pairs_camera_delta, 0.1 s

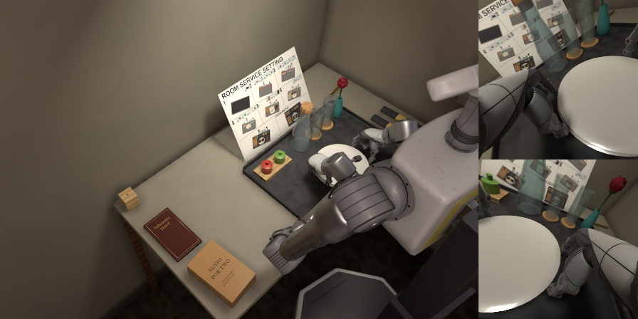R 483 -23 1623, -14 70 70, -49 -66 57, 50, tips 11 6 134, 16 97 136, 7 47 78, -11 44 69. L 310 56 1556, 15 55 82, 54 65 -54, 47, tips 11 -7 134, 16 -94 136, 7 -47 74, -11 -45 66. Base. Camera 1282, 0 -63 -78

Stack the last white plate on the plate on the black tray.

R: position x=+6 y=-12 z=-8 rotation rx=+0.1 ry=-0.1 rz=-0.1 grip=+3 thumb thumb_x=-1 thumb_y=-3 thumb_z=+0 index index_x=+1 index_y=+1 index_z=+0 middle middle_x=+0 middle_y=+0 middle_z=+2 ring ring_x=+0 ring_y=+0 ring_z=+2 | L: position x=-8 y=-2 z=-10 rotation rx=-0.8 ry=+0.2 rz=-0.2 grip=+7 thumb thumb_x=+0 thumb_y=+3 thumb_z=+0 index index_x=+0 index_y=-7 index_z=+0 middle middle_x=+0 middle_y=+0 middle_z=+5 ring ring_x=+0 ring_y=+1 ring_z=+5 | base forward=+0 left=+0 turn_left=+0.0
